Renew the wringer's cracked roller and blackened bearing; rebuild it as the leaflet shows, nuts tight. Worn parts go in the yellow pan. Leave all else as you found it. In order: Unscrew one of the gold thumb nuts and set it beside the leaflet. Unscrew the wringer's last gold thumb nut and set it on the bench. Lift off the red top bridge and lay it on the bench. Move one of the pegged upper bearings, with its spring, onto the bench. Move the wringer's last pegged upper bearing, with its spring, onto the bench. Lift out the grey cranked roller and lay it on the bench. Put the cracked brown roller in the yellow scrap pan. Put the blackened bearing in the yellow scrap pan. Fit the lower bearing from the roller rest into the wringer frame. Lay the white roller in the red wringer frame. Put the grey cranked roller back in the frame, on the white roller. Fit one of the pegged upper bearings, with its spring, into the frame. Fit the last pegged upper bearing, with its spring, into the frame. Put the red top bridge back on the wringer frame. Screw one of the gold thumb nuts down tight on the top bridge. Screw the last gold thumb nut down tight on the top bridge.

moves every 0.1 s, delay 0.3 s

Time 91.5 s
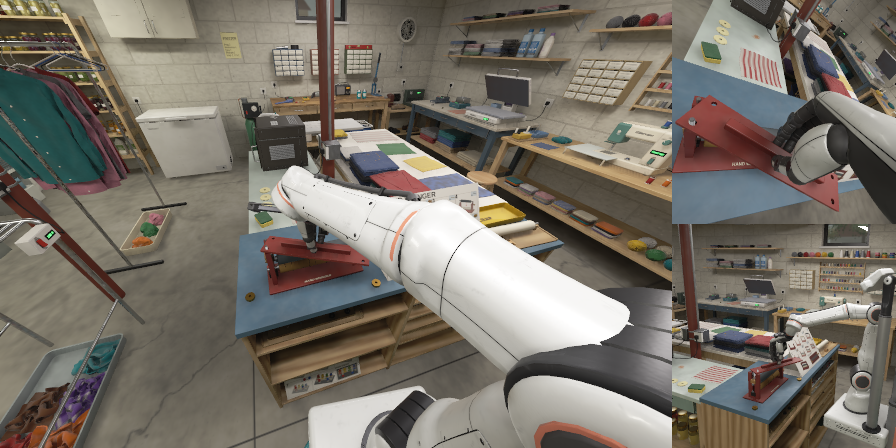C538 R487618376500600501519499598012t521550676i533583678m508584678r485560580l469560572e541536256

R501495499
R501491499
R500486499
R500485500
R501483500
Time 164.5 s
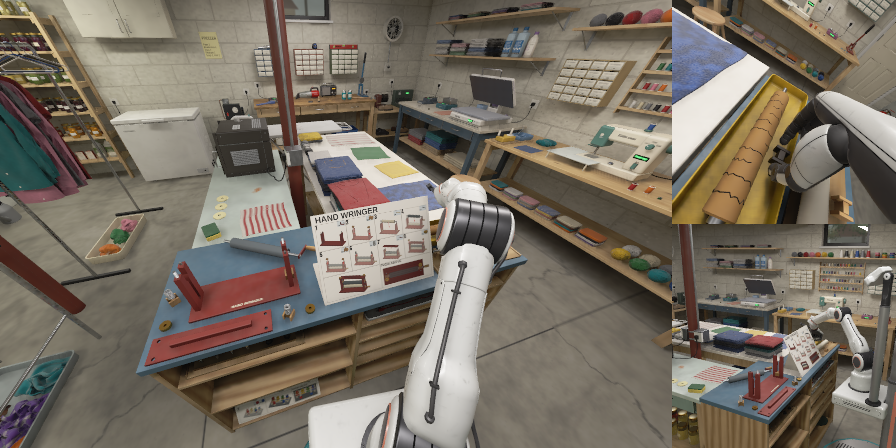C538 R627660436497599512596499528022t521536677i521596678m509560597r486559587l469557579e560564324

Rl500500502
Ri500499500m500501502r500499502l500499502
Rm500501502
Rm500501502r500499501l501499501
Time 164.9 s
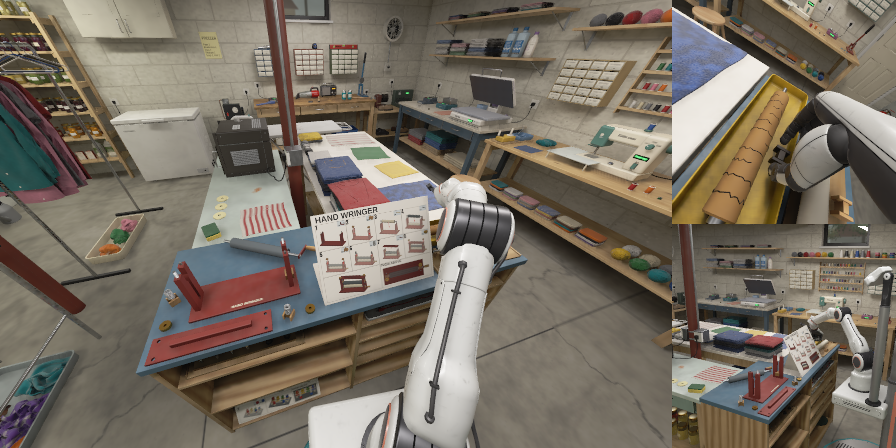C538 R627660436497599512596499528022t521536677i521597678m509559602r486559591l469557582e560564324

R499496499m500501502r500499501l501499501
R500481499m500502502r500499501
R500465498t500498500i500502500
R500457491t500497500i500503500
R500461482i500502500
R502470464
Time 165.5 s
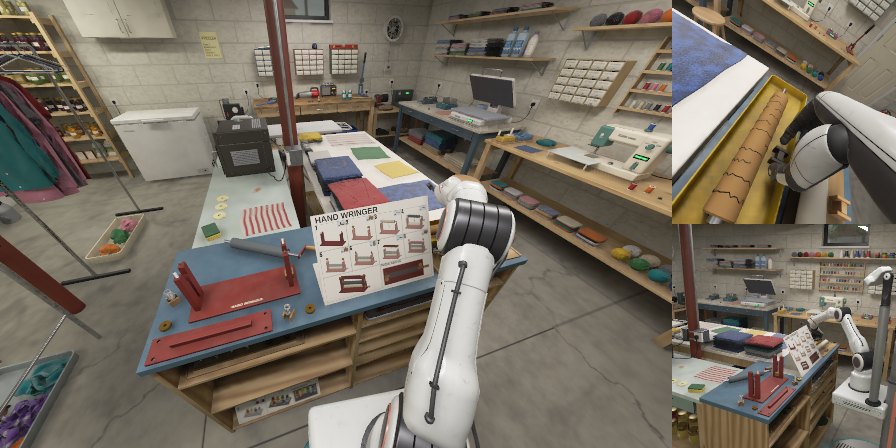C538 R627657436497599512596499528022t521536677i521597678m509561605r486558593l470555584e560563323

R504482447500501501500
R504500438
R503516439
R502524449
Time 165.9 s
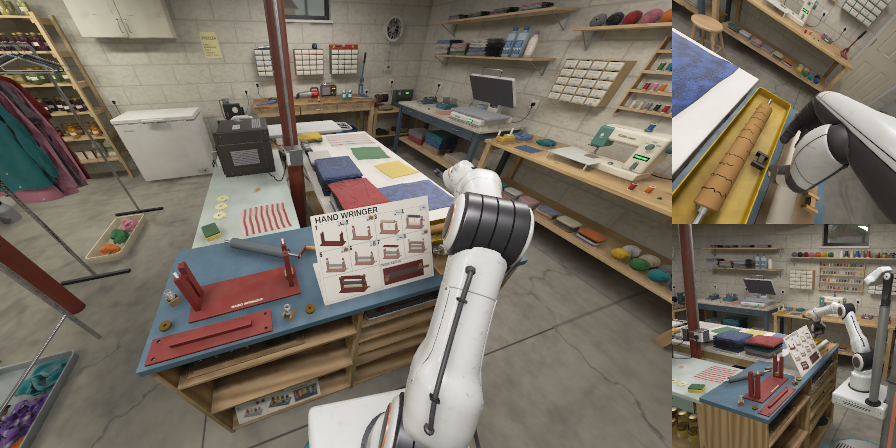C538 R628641428497599512596499528027t521533677i522599678m509562606r486557594l470555584e558554314

R502520463500501500500
R501512480
R500504493
hold
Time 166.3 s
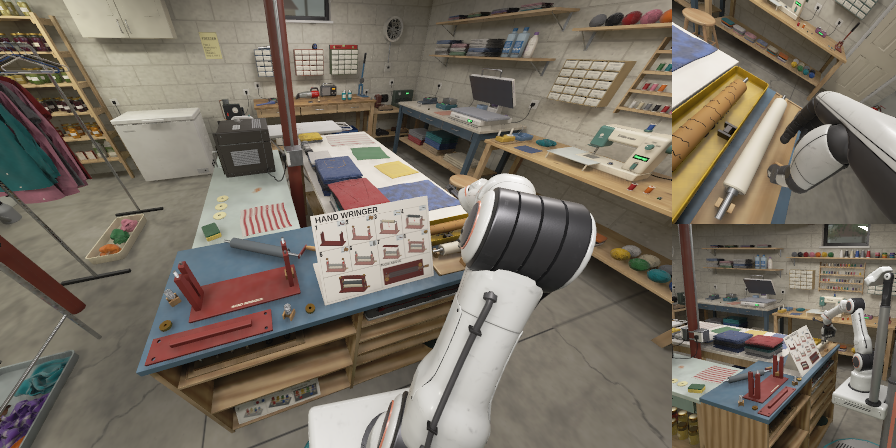C538 R629646403497599513596499528027t521533677i522599678m509562606r486557594l470555584e554544298

R499499500
R499501499
R500513499499501500500
R499526500499502501500
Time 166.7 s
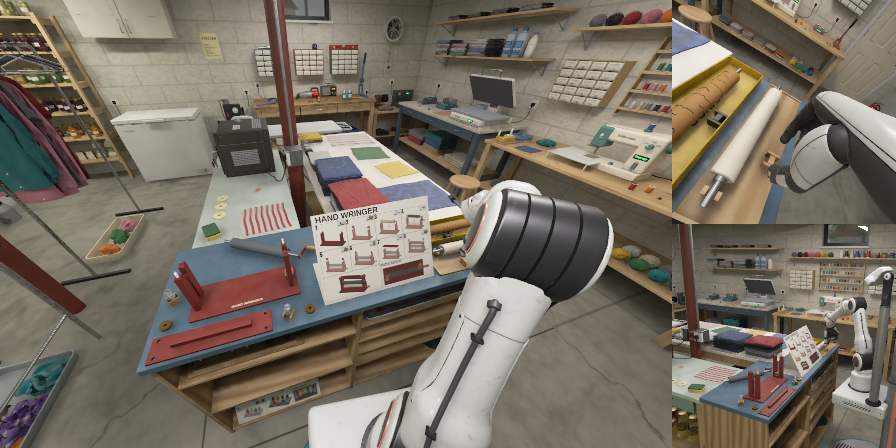C538 R630649398497599514596499527027t521533677i522599678m509562606r486557594l470555584e553543295

R499527500
R499520499
R500510499
hold
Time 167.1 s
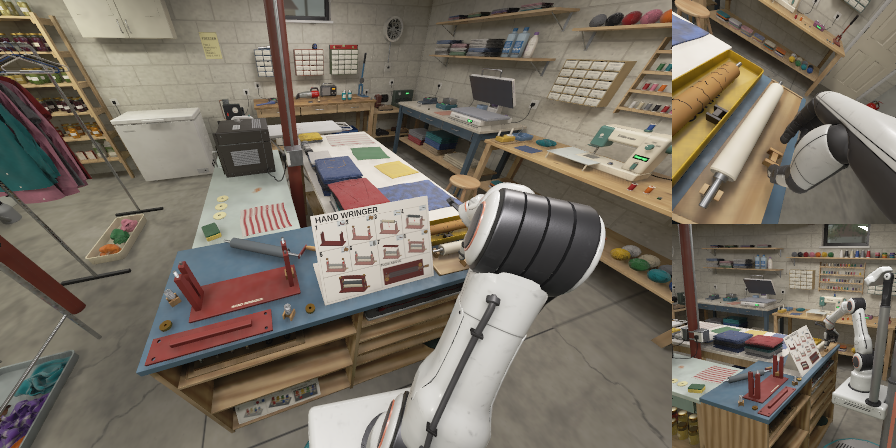C538 R630655398496599512597500525027t521533677i522599678m509562606r486557594l470555584e555545298

hold
Rt500505500i500497500
Rt500507500i500495500
Ri500495500
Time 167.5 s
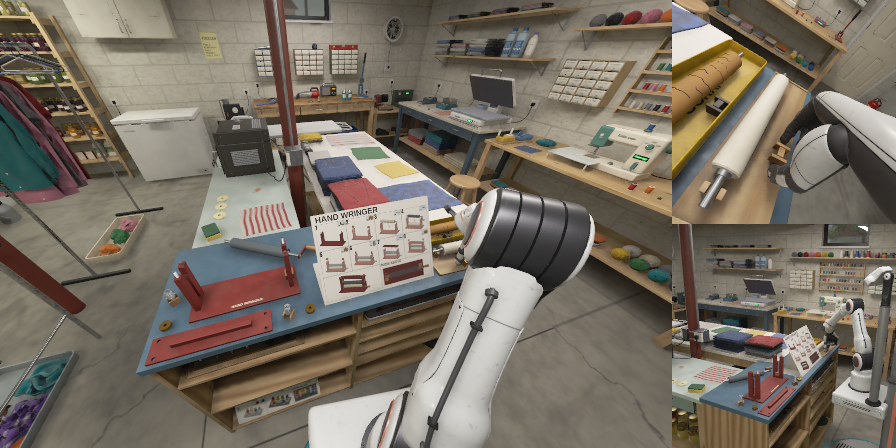C538 R630661398496599512597500525027t521533677i522599678m509562606r486557594l470555584e556546300

Rt500505500i500495500
Rt500505500i500495500
Rt500505500i500494500
Rt500505500i500494500
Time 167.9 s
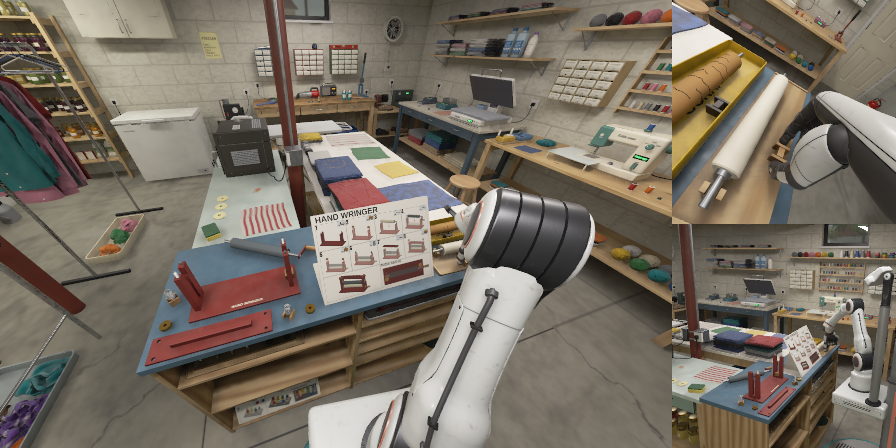C538 R630661398496599512597500525018t521540677i522595678m509562605r486557594l470555584e556546300

Rt500503499i500496499
Rt501507498i501493498m500500497r500500497l501501498
Rt501511497i501490497m500499495r500500496l501501496
Rt501511497m500500495r500500496
Rt501512497i502489497m500500495r500500496l501501496
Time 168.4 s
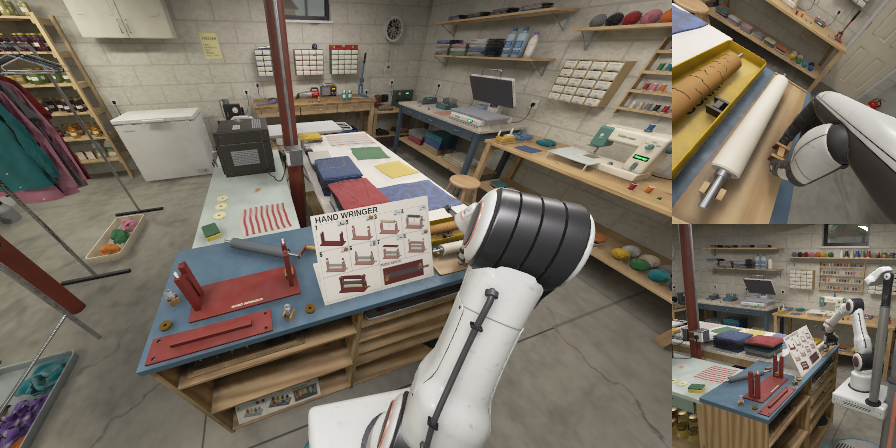C538 R630661398496599512597500525013t521543677i522591679m509562606r486557594l470555584e556546300

Ri502489497m500500496r500500496l501501497
Rm500500496r500501496l501501497
Rm500500496r500501496l500501497
R499496499m500500496r500501496l500501497
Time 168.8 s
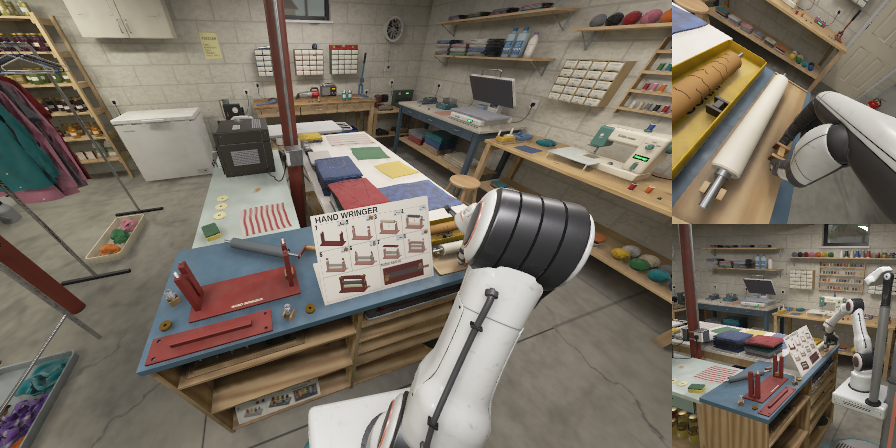C538 R630661398496599512597500525011t522544677i522590678m509562600r486557589l470556580e556546300

R498481499m500500496r499501496l500501497
R496464498m500500496r499501497l500501497
R485452496
R472448493m500501497r500502498
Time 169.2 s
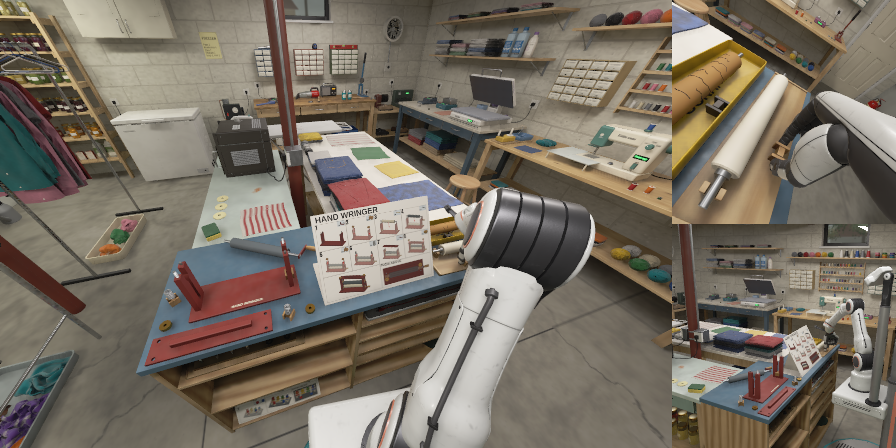C538 R630661398496599512597500525011t522544677i522590678m510562594r486558583l470558575e556546300

R457456490
R445467487
R439477486499499500500
R438481485
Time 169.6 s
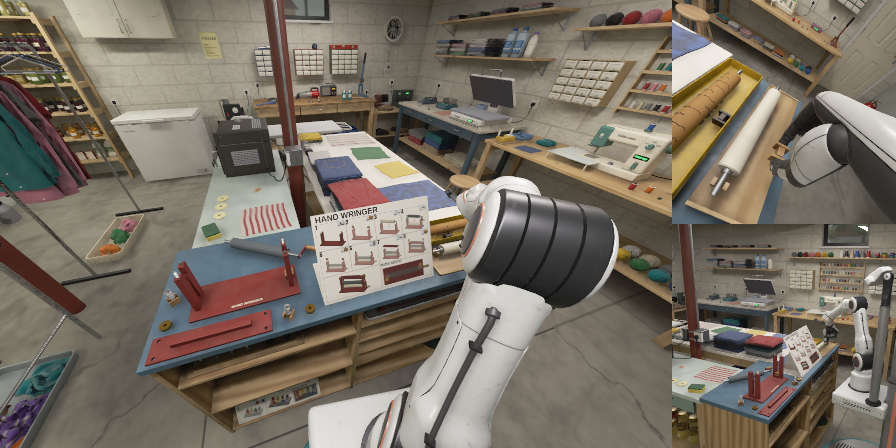C538 R623642397497599513597500525012t522544677i522590678m510563590r486559580l469559573e549541290

R437484485
R437484485499499502500
R437484485
R437483485
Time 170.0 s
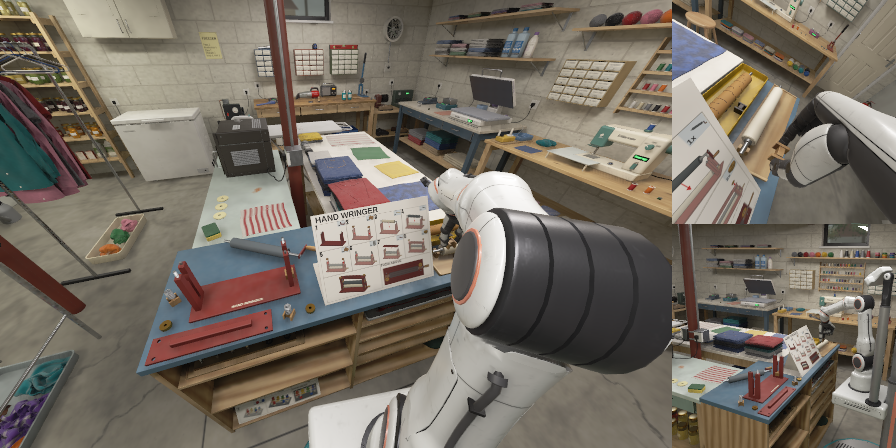C538 R598630391499599514597498525012t522544677i522590678m510563589r486560580l469559572e539537275

R437483485498499502500
R438484486
R437484488
R436484489
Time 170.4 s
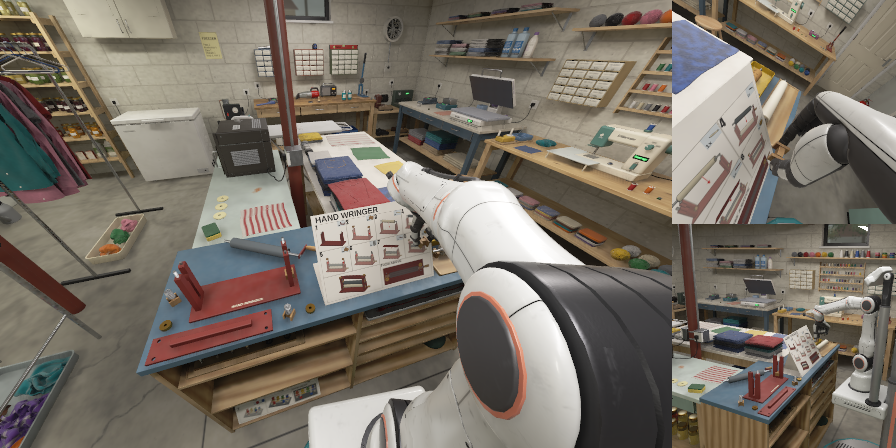C538 R571623385499599514597498525012t522544677i522590678m510563589r486560580l469559572e536536262

R436484490
R436483492498498502500
R436484494
R436484495
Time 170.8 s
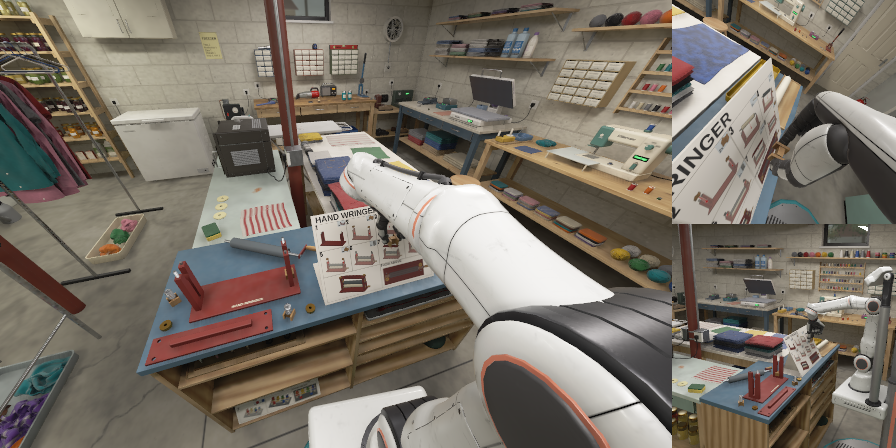C538 R543615379498599514597498525012t522544677i522590678m510563589r486560580l469559572e537536258

R436484496
R435483497
R436484499499499502500
R435484500
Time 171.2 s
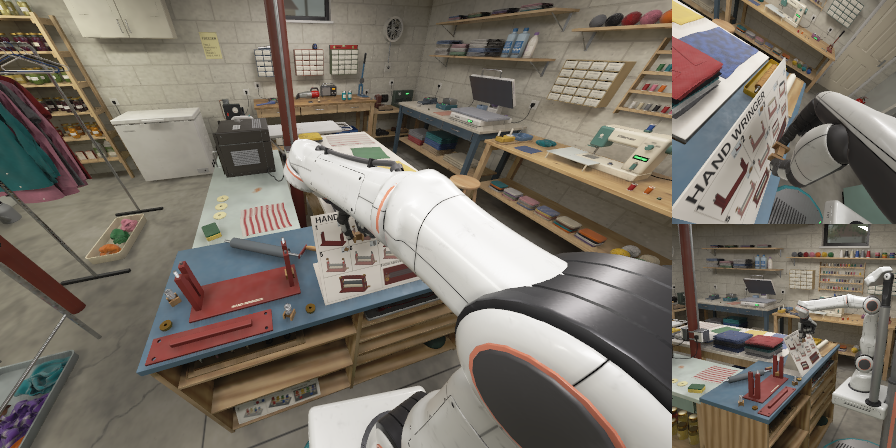C538 R515608376498599514596498526012t522544677i522590678m510563589r486560580l469559572e536536264

R436484501
R436483501
R437484501
R436485501500498502500
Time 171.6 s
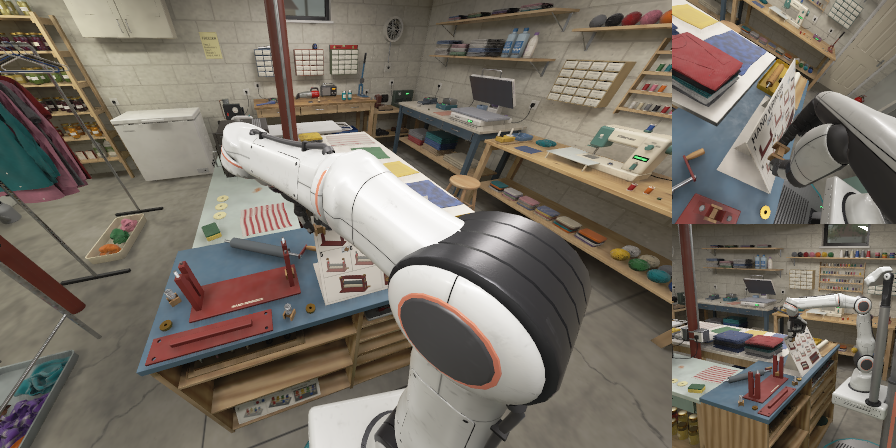C538 R487600376497599513596499527012t522544677i522590678m510563589r486560580l469559572e526537276

R436490501
R438497500
R442513500
R448530500
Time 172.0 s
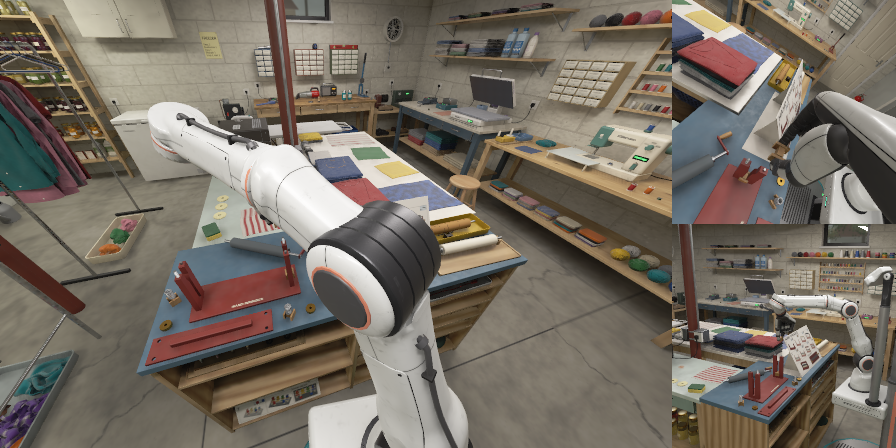C538 R459593376497599513596500527012t522544677i522590678m510563589r486560580l469559572e509543288

R461547500
R476557500500498502500
R489562500
R496564499
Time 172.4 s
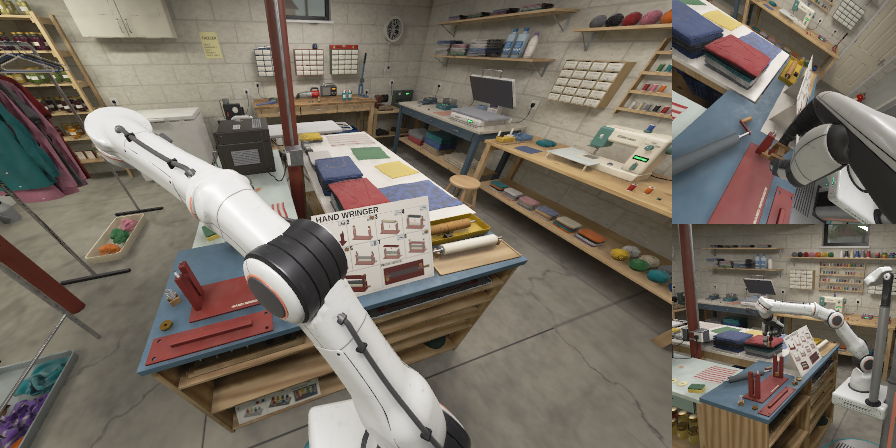C538 R436596376496599513596500528012t522544677i522590678m510563589r486560580l469559572e489557297

R500564498
R501563498
R501555498
R501544498500499501500
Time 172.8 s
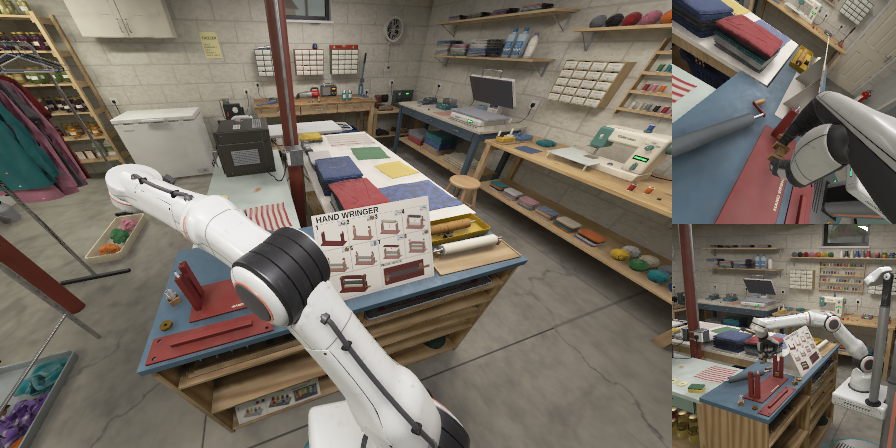C538 R427625377496599512596500529012t522544677i522590678m510563589r486560580l469559572e485560297

R501525499
hold
hold
hold
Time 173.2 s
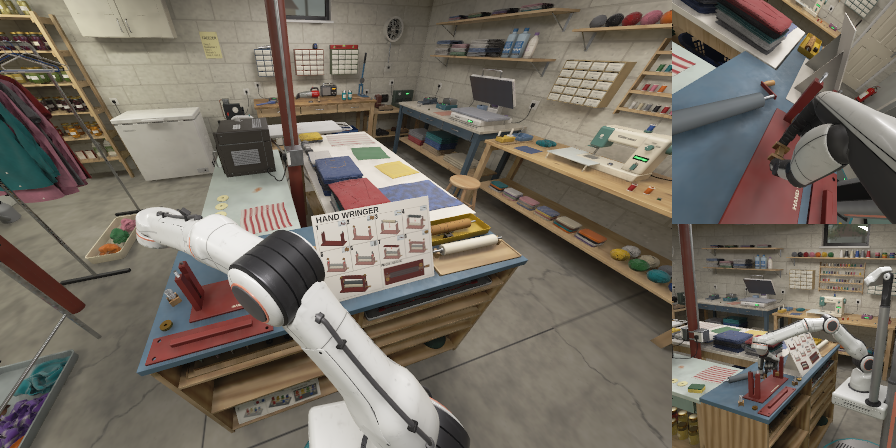C538 R426650376496599512595500530012t521544677i522590678m510563589r486560580l469559572e483562299

hold
R502500499
R503500500
hold
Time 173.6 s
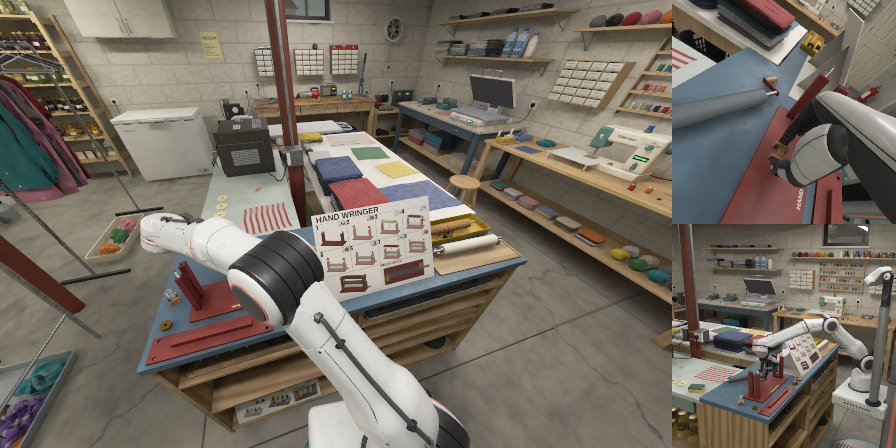C538 R426652376495599512595501530012t521544677i522590678m510563589r486560580l469559572e483562299

hold
hold
R500509498
R499519498501500500500
R499520498
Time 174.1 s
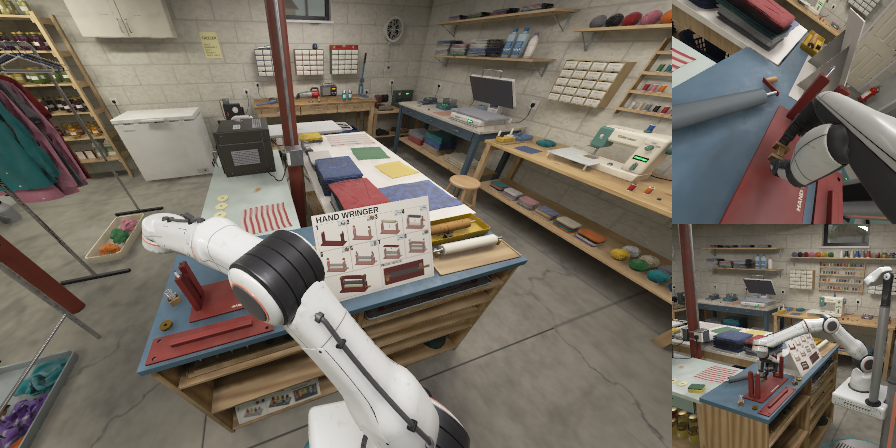C538 R427652377495599512595501530012t521544677i522590678m510563589r486560580l469559572e483562299

R500512499
R501505499
Rt501508498i501492498
Rt500503499i500497499
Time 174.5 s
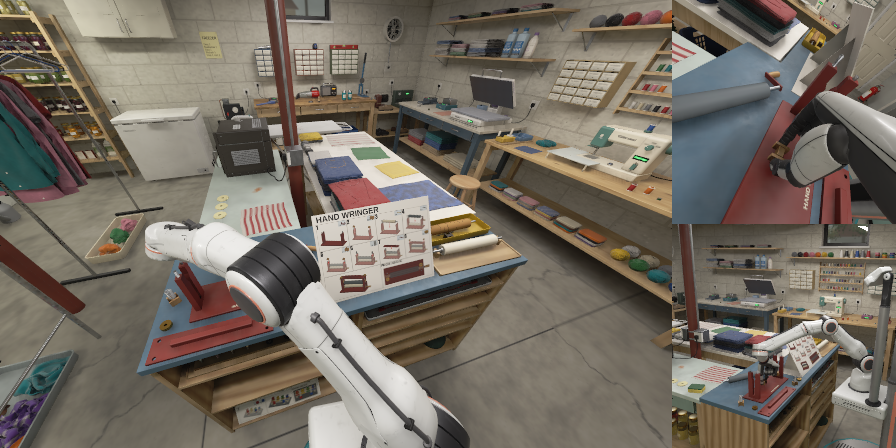C538 R426658376495599513595500530012t521544677i522590678m510563589r486560580l469559572e482564299

Rt500499500i500501500
Rt500499500i500501500
Rt500498500i500502500
Rt500498500i500502500
Rt500494500i500505500m500499503r500499502l500499502
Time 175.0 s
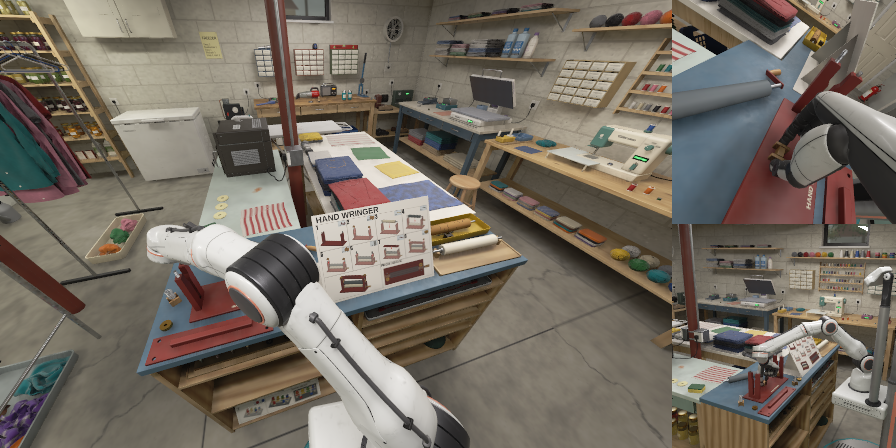C538 R426660376495599513595501530014t521542677i522591678m510563589r486560580l469559572e481564300

Rt500492500i500507500m499499508r500496504l501497504
Rm499499512r500498508l501498507
Rm500499510r500499506l501499505
Rm500500507r500500504
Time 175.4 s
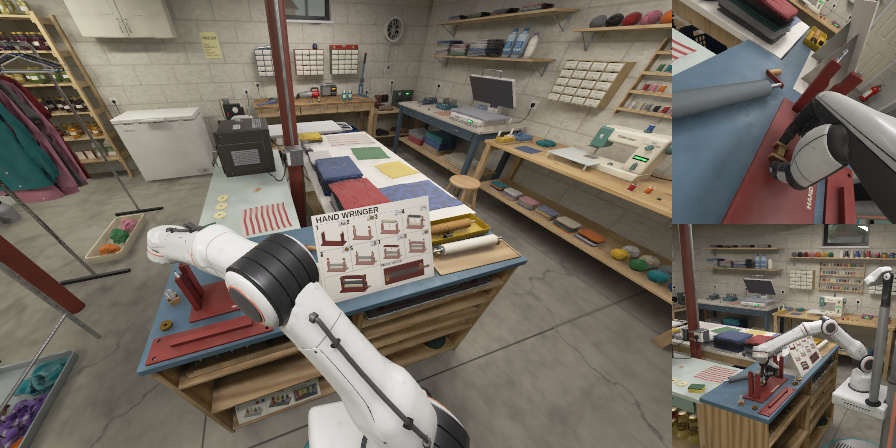C538 R426660376495599513595501530020t521538677i522596678m510563591r486559581l469558574e481564300

Rr500500503l500500502
Rm500501503r500500503l500500502
Rm500500502r500500503l500500502
Rr500500503l500500502
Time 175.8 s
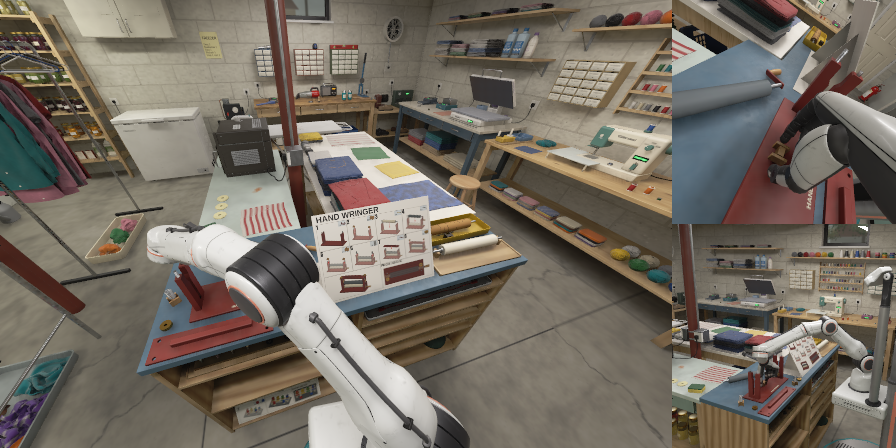C538 R426660376495599513595501530027t521533677i522600678m509561603r486557588l470556580e481564300

Rr500500503l500500502
Rl501500502
R502499499502500500500
R502500497510500503500l501499501
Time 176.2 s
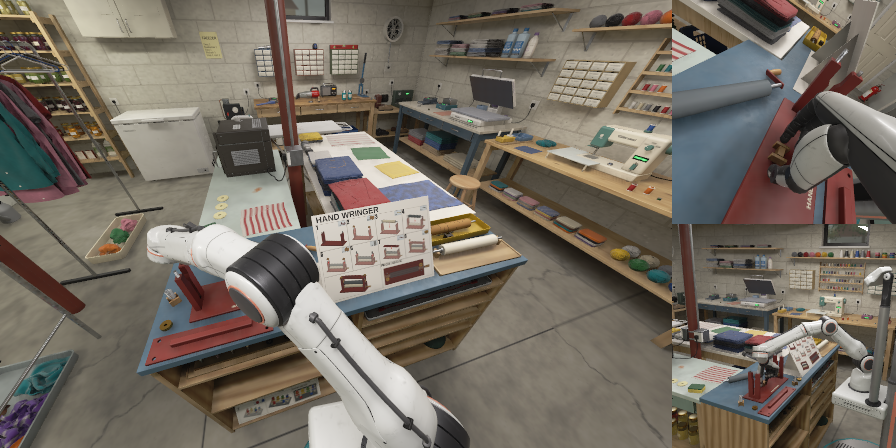C538 R426660376495599513595501530027t521533677i522600678m509562605r486557592l469556583e481564300

R503501494519500506500
R503501492523501507500
R503502492524501507500
R503503493524500507500
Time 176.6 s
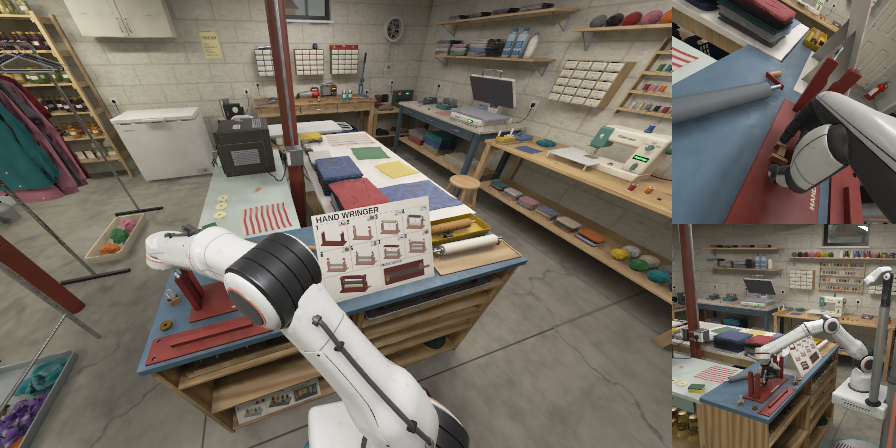C538 R426660376492597523595500530027t521533677i522600678m509562605r486557594l470556584e482562297

R503503494522500507500
R501502497513500504500
hold
R501500500
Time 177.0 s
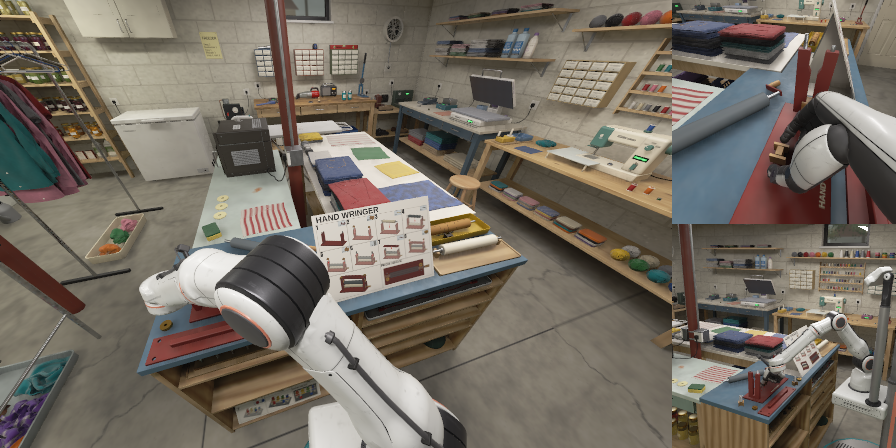C538 R426661375482581556595500530027t522533677i522600678m509562605r486557594l470555585e485556289

R502500499500501500500
hold
R501499500
hold
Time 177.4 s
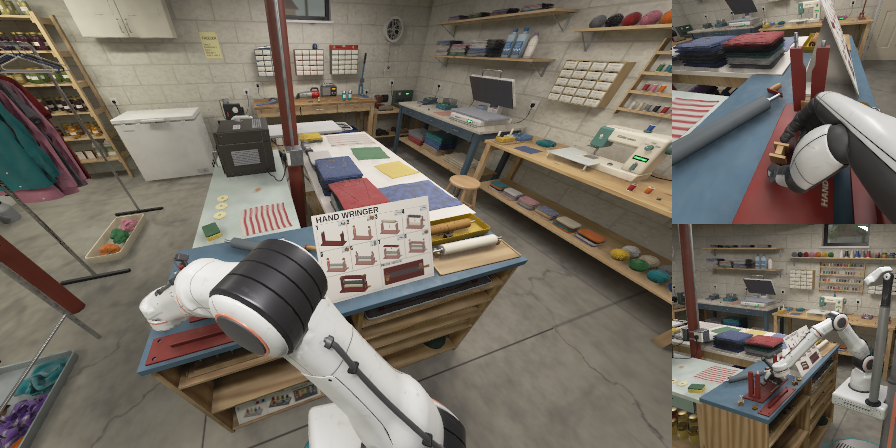C538 R426661375480576562595500530027t522533677i522600678m509562605r486557594l470555585e485556287

R502499501500498499500
R503500501500497499500t499500500
Rt499506500i499494500
hold
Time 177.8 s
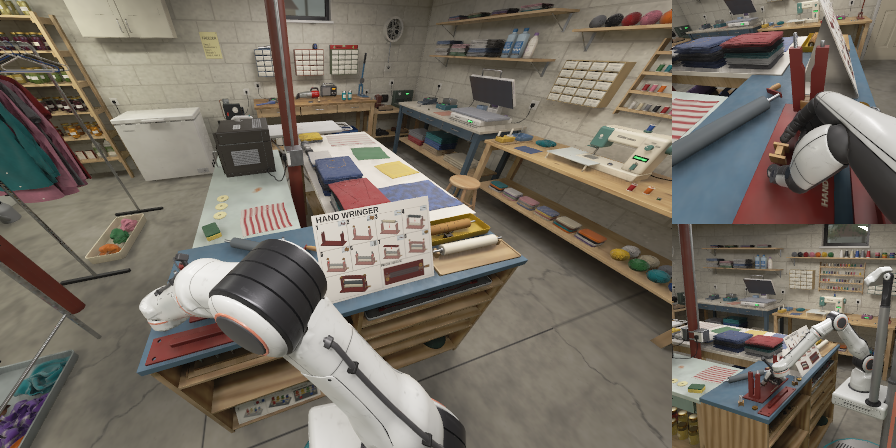C538 R426661375480576562595500530027t522533677i522600678m509562605r486557594l470555585e485556287

Rt499506500i500493500
Rt499505500i501493500
Rt499505500i501493500
Rt498506499i500493499
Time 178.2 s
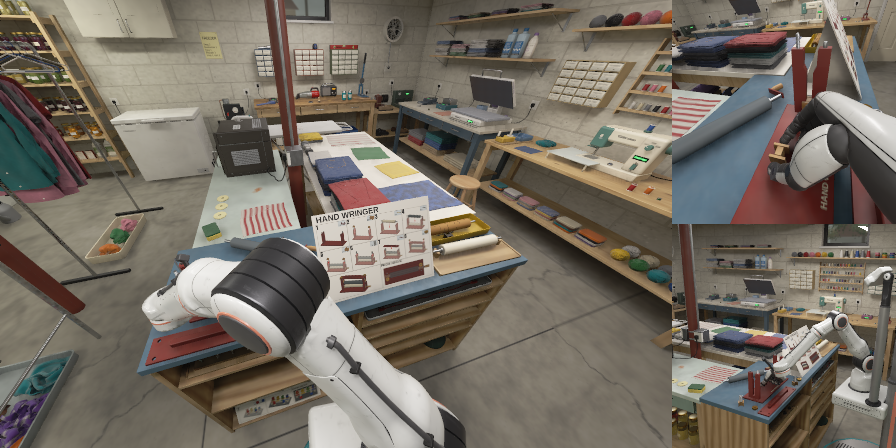C538 R426661376479576562595499532020t522537677i521595679m509562605r486557594l470555585e486555287

Rt499502499i500497499
Rt499505498i500495498m500500499r500500499l500500499
Rt499509498i501491498m500500496r500500496l500501497
Rt499512497i501489497m500499495l501501496
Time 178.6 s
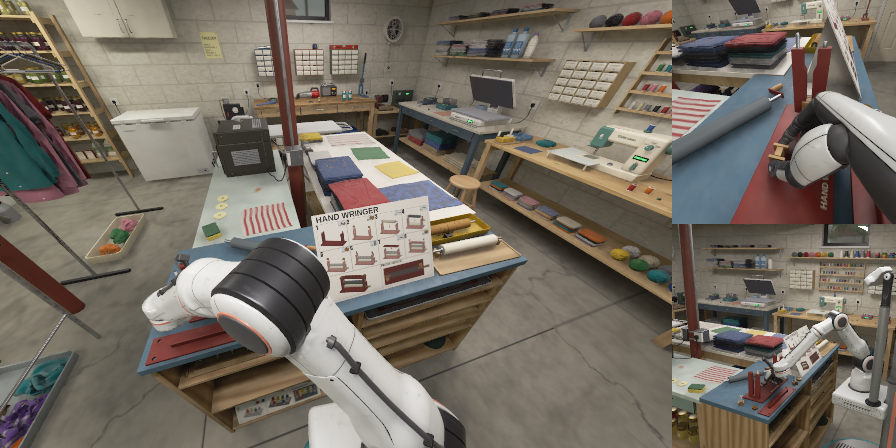C538 R426661376479576562595499532014t523541677i522589678m509562605r486557594l470555585e486555287

Rm500500495r500500496l501501496
Rm500500495r500500496l501501496
Rm500500496r500500496
Rm500500496r500501496l500501497
Rm500500496r499501496l500501497
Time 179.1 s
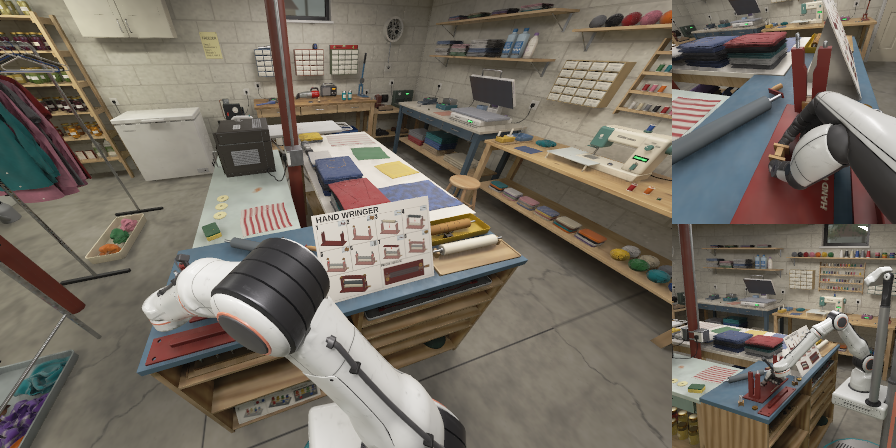C538 R427661376480576562595499532012t523541677i522587678m509561600r486557590l470556580e486555287

R501491500m500500496r499501496l500501497
R500477500m500500496r500501496l500501497
R496461497t500509498i501491498m500501496r500501497
R489450493t501506499i501494499r500502498
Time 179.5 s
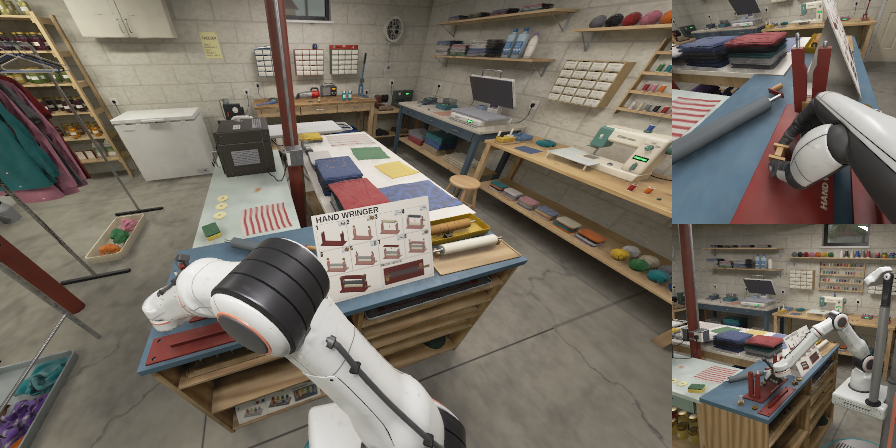C538 R427661376480576562595499532012t523541677i522587678m510562595r486558584l470558576e486555287

R481447489500501500500t501508498i501493498m500501499r499502499
R474449486t501509498i501491497r499502499
R469452483t501510498i501490497
R464455481501501500500t501511498m499501499
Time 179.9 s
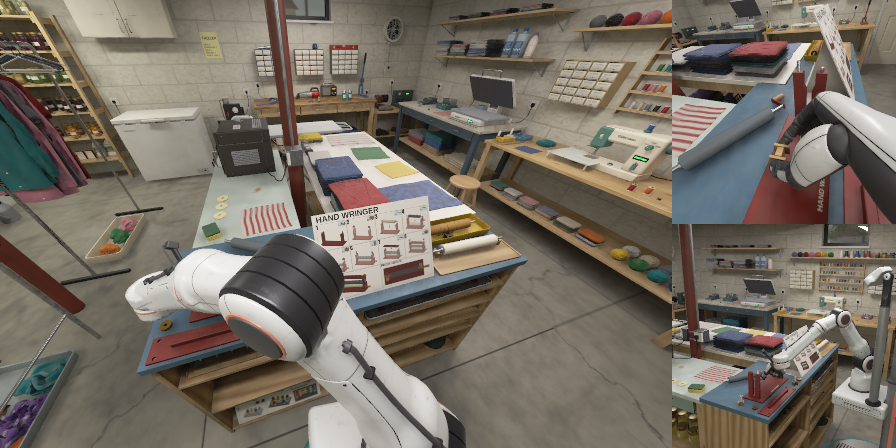C538 R424646374479576561595499532013t522541677i522588679m510563590r486559580l469559573e490551284

R461461479l500500499
R457469476
R458478477501500500500r500501499
R465486481
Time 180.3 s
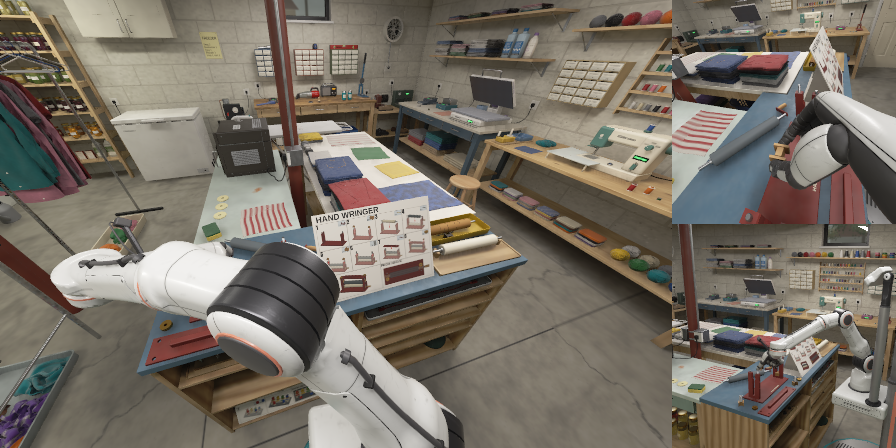C538 R411624367481577561595499531013t522541677i522588678m509564590r485561580l469559573e487552281

R477491488
R490496495
hold
Rt501509498i501491498
